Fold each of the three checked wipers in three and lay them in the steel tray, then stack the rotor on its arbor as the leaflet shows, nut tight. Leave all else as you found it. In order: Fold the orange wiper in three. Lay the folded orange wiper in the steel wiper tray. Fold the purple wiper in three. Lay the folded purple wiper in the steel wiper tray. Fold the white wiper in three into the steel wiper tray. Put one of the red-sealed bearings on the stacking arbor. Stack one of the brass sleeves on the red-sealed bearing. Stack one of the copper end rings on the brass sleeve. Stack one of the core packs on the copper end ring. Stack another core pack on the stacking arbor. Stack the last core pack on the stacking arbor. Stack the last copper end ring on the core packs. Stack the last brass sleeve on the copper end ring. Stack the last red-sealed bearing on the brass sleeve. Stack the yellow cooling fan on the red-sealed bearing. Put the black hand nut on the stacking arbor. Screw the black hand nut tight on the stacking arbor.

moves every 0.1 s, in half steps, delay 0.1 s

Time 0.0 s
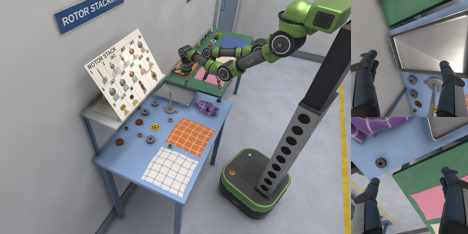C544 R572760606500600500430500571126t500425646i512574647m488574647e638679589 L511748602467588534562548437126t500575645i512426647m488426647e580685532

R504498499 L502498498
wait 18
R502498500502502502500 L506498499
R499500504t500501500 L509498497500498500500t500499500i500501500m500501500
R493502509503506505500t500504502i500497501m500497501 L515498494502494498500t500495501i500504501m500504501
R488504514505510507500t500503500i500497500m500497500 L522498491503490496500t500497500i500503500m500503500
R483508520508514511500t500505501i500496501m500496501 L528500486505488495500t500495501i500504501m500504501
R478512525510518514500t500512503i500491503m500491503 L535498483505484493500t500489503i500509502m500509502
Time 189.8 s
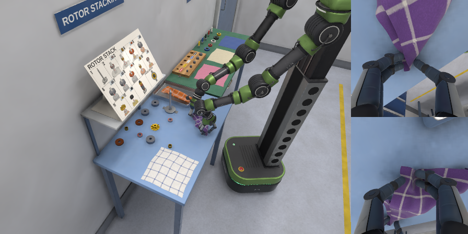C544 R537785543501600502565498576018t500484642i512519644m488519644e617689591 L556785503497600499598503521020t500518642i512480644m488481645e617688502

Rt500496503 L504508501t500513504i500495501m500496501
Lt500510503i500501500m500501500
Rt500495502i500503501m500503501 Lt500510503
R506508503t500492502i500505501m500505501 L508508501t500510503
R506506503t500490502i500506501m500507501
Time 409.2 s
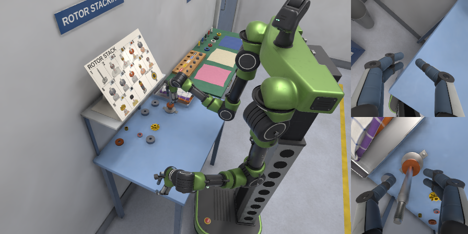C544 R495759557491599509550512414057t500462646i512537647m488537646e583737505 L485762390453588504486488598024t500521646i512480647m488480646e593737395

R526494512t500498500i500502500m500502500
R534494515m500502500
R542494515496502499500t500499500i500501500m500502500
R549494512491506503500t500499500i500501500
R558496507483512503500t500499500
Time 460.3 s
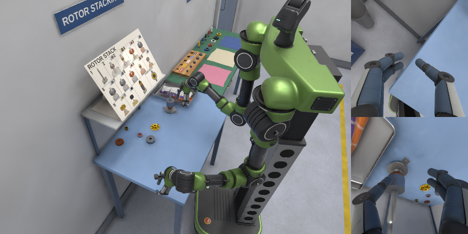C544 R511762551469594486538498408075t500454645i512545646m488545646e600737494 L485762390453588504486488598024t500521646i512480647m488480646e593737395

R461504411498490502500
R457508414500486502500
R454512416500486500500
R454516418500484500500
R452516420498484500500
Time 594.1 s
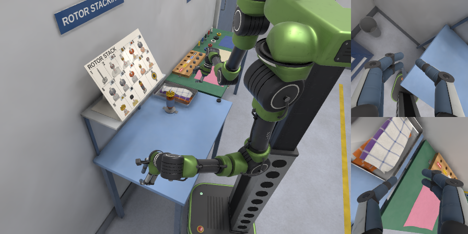C544 R543750609455579540483448584051t500465645i512534646m488533647e575684517 L471713376453588504486488598024t500521646i512480647m488480646e579688380

R565534488478546497500
R563534486476546496500
R563534484476546496500
R564532482476546496500
R562532477476546496500
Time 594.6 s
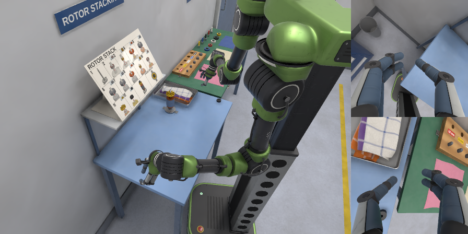C544 R556758608470587539511462592051t500465645i512534646m488533647e577683518 L471713376453588504486488598024t500521646i512480647m488480646e579688380

R561532473474544496500
R558530469474544496500
R558530467475544494500
R556528464475544494500
R554526464475542494500
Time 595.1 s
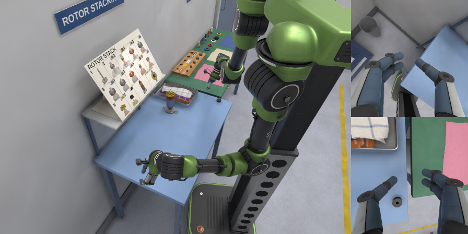C544 R568764602484594531539477589051t500465645i512534646m488533647e580683519 L471713376453588504486488598024t500521646i512480647m488480646e579688380

R539518474482530497500
R523510483
hold
R503500496498502500500
hold
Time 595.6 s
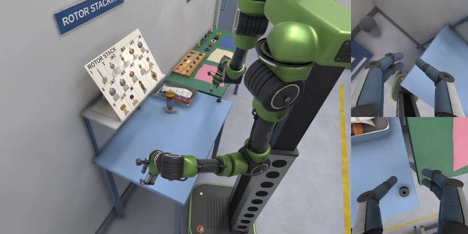C544 R575768598491597522555486582051t500465645i512534646m488533647e581683519 L471713376453588504486488598024t500521646i512480647m488480646e579688380

hold
hold
R517506484492514499500
R533514473482526497500t500501500m500499500
R543520460476536496500
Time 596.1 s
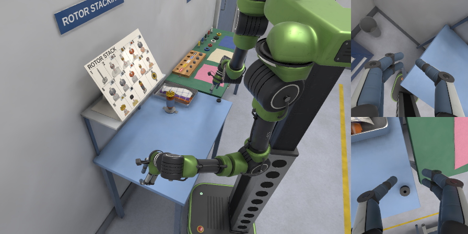C544 R576769597492598520558488581051t500465645i512534646m488533647e582683519 L471713376453588504486488598024t500521646i512480647m488480646e579688380

R545520456473540494500
R544520450473542494500
R540518450473542494500
R528512462481530495500
R516506478
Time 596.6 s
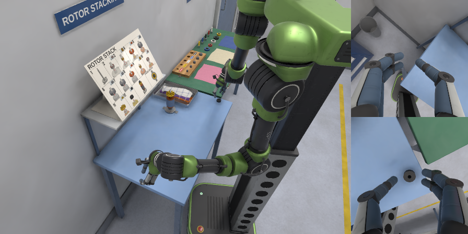C544 R585773587499600503578499563050t500466646i512534646m488533647e584683519 L471713376453588504486488598024t500521646i512480647m488480646e579688380

R506502491496506499500
hold
hold
R502498498
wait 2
R502502498500504500500
R503506496500508500500t500501500
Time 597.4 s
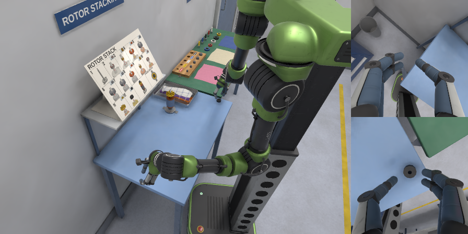C544 R586774586500600500581500559050t500466646i512534646m488533647e585683519 L471713376453588504486488598024t500521646i512480647m488480646e579688380

R503512496500514498500t500504500i500497500m500497500
R503518496500520498500t500501500i500498500m500499500
R505522497502524498500t500503500i500497500m500497500
R505524497502526500500t500501500i500499500m500499500
R505524497502526500500t500501500i500499500
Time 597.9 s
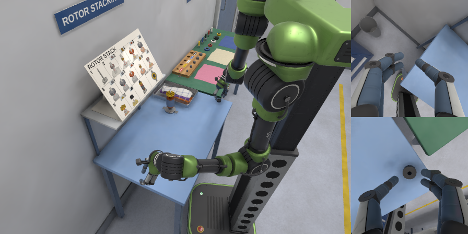C544 R587777586501600500586499551046t500468646i512532646m488531647e585683519 L471713376453588504486488598024t500521646i512480647m488480646e579688380

R503524496500522500500t500501500m500499500
R500524498500514498500t500501500i500499500
R500522498
R500518498i500499500
R500514498502502500500i500499500
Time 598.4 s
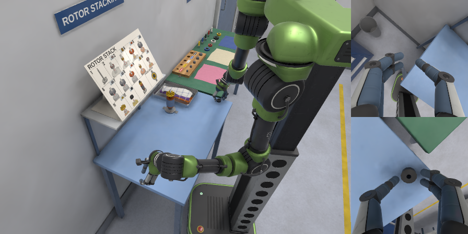C544 R587782585502600500592499539043t500470646i512531647m488530647e586682520 L471713376453588504486488598024t500521646i512480647m488480646e579688380

R500508498
hold
hold
hold
R500500498
R500502498
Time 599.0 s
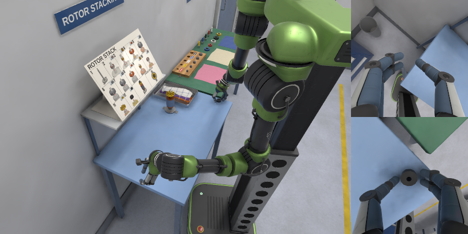C544 R587784585501600501592498538043t500470646i512530647m488530647e586682520 L471713376453588504486488598024t500521646i512480647m488480646e579688380

hold
R502502498
R502504498
hold
R500502498t500502500i500499500m500498500
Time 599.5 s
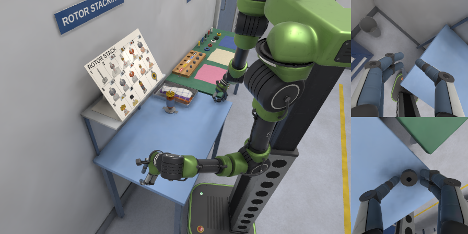C544 R587784585501600501592499538043t500470645i512530647m488530647e586682521 L471713376453588504486488598024t500521646i512480647m488480646e579688380

Rt500506499i500496499m500495499
Rt500510498i500493499m500493499
Rt500511497i500492498m500492498
R502502498t500507498i500494499m500494499
Rt500496502i500501501m500502501
Rt500499501i500499500m500500501
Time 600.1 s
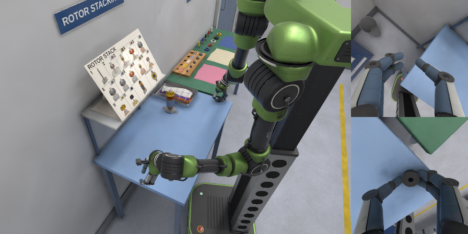C544 R587785585501600500592499538029t500478644i512525645m488523645e586682521 L471713376453588504486488598024t500521646i512480647m488480646e579688380

Rt500504500i500496500m500497500
R500502498t500508497i500493498m500493498
Rt500508498i500494499
Rt500509498i500493499m500493499
hold
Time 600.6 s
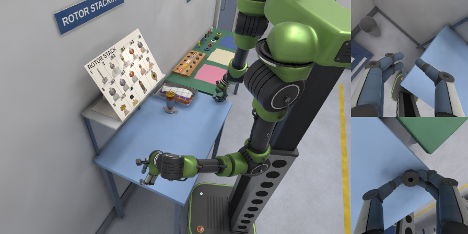C544 R587784585501600501592499538028t500478644i512524646m488522646e586682521 L471713376453588504486488598024t500521646i512480647m488480646e579688380

Rm500493498
R500504498i500492498
hold
R500502498
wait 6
R500500498
R500498498
R500494498
R500490498
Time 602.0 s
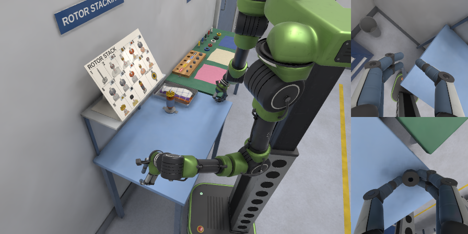C544 R587784585501600501592499538027t500478644i512524646m488522646e586682521 L471713376453588504486488598024t500521646i512480647m488480646e579688380

R502486498
R502482498
R502478500
R500476498
R500474498
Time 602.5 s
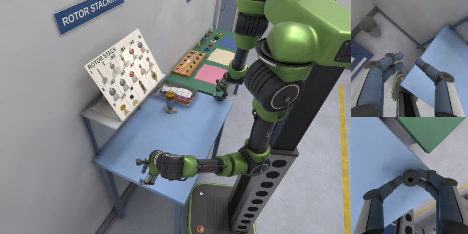C544 R587781585501600501592498538027t500478644i512524646m488522646e586683519 L471713376453588504486488598024t500521646i512480647m488480646e579688380

R500474498
R500476498
R502478500
hold
hold
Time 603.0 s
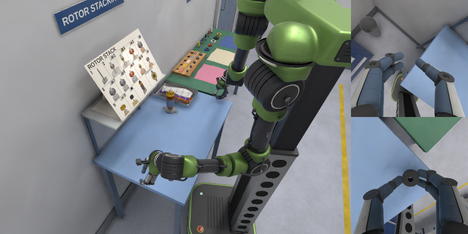C544 R587777585501600501592498538027t500478644i512524646m488522646e585684516 L471713376453588504486488598024t500521646i512480647m488480646e579688380

R500496498
hold
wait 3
R498496498
R494492499
R488486500500502500500
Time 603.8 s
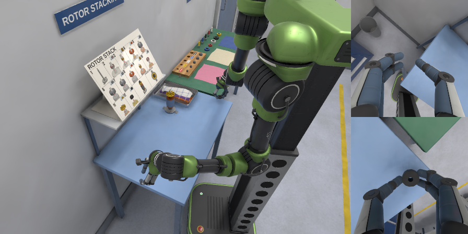C544 R587776585501600501592498538027t500478644i512524646m488522646e585684515 L471713376453588504486488598024t500521646i512480647m488480646e579688380

R480480501500504500500
R471470502500508500500
R464464500500510500500
R453454501500512500500
R443450499500512502500
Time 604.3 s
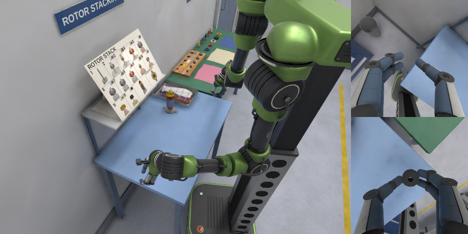C544 R582771586502600500594498534027t500478644i512524646m488522646e583685513 L471713376453588504486488598024t500521646i512480647m488480646e579688380

R439446499500514502500
R436446496502514502500
R434446494
R433446491
R431446489500502500500
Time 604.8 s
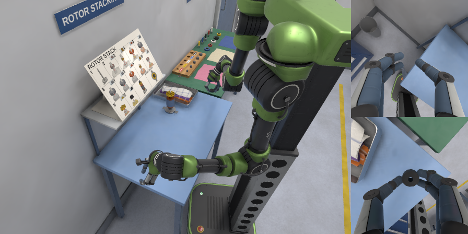C544 R569761585501600501596499526027t500478644i512524646m488522646e580687506 L471713376453588504486488598024t500521646i512480647m488480646e579688380

R429446487
R428448485
R428448483500498502500
R426450480
R427452476
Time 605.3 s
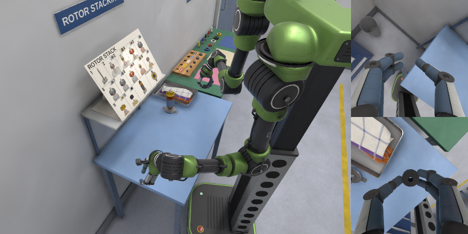C544 R554750583502600501597498526027t500478644i512524646m488522646e577687502 L471713376453588504486488598024t500521646i512480647m488480646e579688380

R427456476500498500500
R427460474500496500500
R427464472
R428470470500496502500
R428474468500492502500
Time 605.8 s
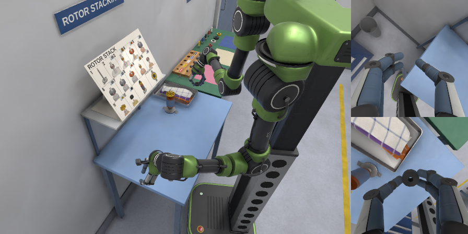C544 R539742578502600501596498528027t500478645i512524646m488522646e575688499 L471713376453588504486488598024t500521646i512480647m488480646e579688380

R428478466500488502500
R427480464500486502500
R427482462500486502500
R425484460500486502500
R426484458500486500500
